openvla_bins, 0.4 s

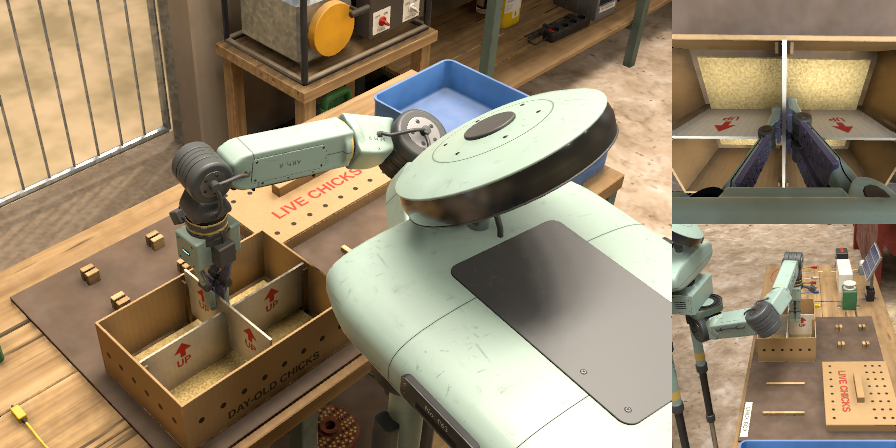R -194 117 1432, -1 78 63, 72 -43 54, 3. Base. Camera 1963, 1 -78 -63

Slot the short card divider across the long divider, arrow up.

128 136 134 128 128 128 0 128 128 128
